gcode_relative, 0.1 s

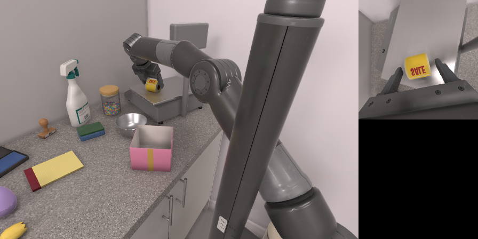R 298 770 1061, 51 16 -85, 30 -95 0, 86. Camera -284 91 1414, 64 56 -52, 67 -74 5

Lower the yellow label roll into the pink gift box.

G91 G1 X-4.4 Y0.7 Z19.0 A0.4 B-1.5 C1.0 S85.9
